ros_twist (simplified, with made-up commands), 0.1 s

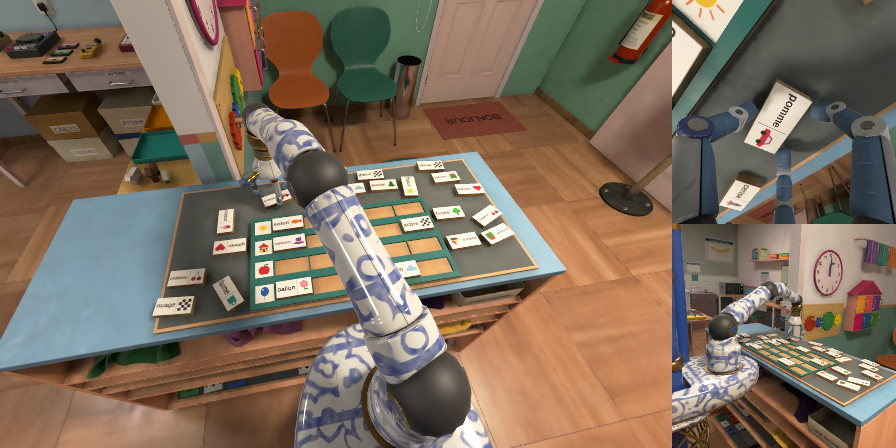R 651 211 30, 0 1 -100, 96 27 0, 66, tips 0 -42 147, 35 21 146, -35 20 146. Base. Camera 14 138 663, 61 -11 -79, -18 -98 0

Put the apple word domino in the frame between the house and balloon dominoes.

twist: {linear: {x: 0.000, y: -0.004, z: -0.005}, angular: {x: 0.00, y: 0.00, z: 0.00}}
gripper: {position: 0.066}
thumb: {thumb_x: 0.000, thumb_y: 0.000, thumb_z: 0.000}
index: {index_x: 0.000, index_y: 0.000, index_z: 0.000}
middle: {middle_x: 0.000, middle_y: 0.000, middle_z: 0.000}
cmd_vel: {linear: {x: 0.000, y: 0.000}, angular: {z: 0.00}}
